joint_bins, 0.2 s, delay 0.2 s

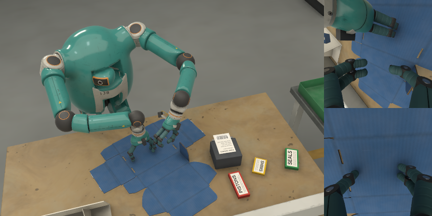R joints 86 35 -69 82 79 -88 -26, 511 -52 869, 2 1 -100, -1 100 1, 88, tips 0 -53 146, 12 52 147, -12 52 147. L joints 87 37 -57 67 95 -75 -35, 593 20 963, 6 -47 -88, -18 86 -48, 42, tips 0 31 129, 12 -29 131, -12 -29 131. Torso joints 467. Base. Camera 1487 -505 2180, -62 37 -69, 55 83 -5

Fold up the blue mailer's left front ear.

128 128 128 128 128 128 128 178 128 128 128 128 128 128 128 128 128 121 154 122 168 120 123 136 86 128 128 128 128 128 128 128 128 128 128 128 128 128
